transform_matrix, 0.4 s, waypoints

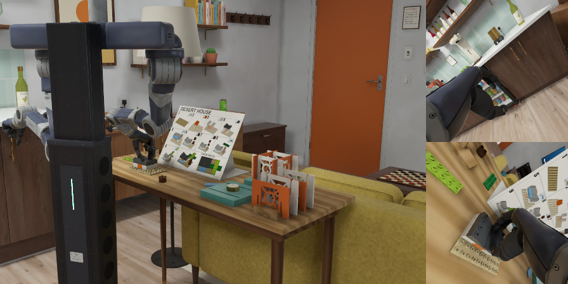R 484 56 51, -15 -31 -94, 89 -45 1, 33, tips 8 22 123, 23 71 125, 6 70 124, -10 40 66, -22 39 59. L 301 600 143, 22 39 -89, -45 -77 -45, 46, tips 15 -16 124, 24 -77 126, 6 -78 126, -10 -40 66, -21 -39 59. Base. Camera -1310 -769 523, 94 27 -20, 27 -96 0
right matrix: 0.424 0.893 -0.148 0.484 0.838 -0.449 -0.309 0.056 -0.343 0.007 -0.939 0.051; gripper: 0.033; thumb: 0.008 0.022 0.123; index: 0.023 0.071 0.125; middle: 0.006 0.070 0.124; ring: -0.010 0.040 0.066; little: -0.022 0.039 0.059
left matrix: 0.863 -0.453 0.223 0.301 -0.505 -0.771 0.388 0.600 -0.004 -0.448 -0.894 0.143; gripper: 0.046; thumb: 0.015 -0.016 0.124; index: 0.024 -0.077 0.126; middle: 0.006 -0.078 0.126; ring: -0.010 -0.040 0.066; little: -0.021 -0.039 0.059
base: 0.000 0.000 0.000

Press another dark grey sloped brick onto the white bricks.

right matrix: 0.423 0.893 -0.156 0.480 0.836 -0.451 -0.313 0.050 -0.350 0.002 -0.937 0.039; gripper: 0.035; thumb: 0.023 0.022 0.125; index: 0.024 0.072 0.125; middle: 0.007 0.074 0.126; ring: -0.010 0.040 0.067; little: -0.021 0.039 0.059
left matrix: 0.863 -0.454 0.221 0.303 -0.505 -0.771 0.389 0.600 -0.007 -0.448 -0.894 0.143; thumb: 0.015 -0.017 0.125; ring: -0.011 -0.041 0.065; little: -0.021 -0.040 0.059
